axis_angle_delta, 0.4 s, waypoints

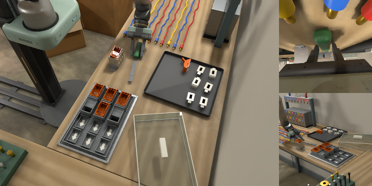R 502 47 18, 14 -75 -64, 98 18 0, 38. Base. Camera 774 -690 814, -19 54 -82, 94 35 2

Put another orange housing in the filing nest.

position: -1.2 -1.2 5.2; rotation: 0.75 0.57 -0.33 8.8
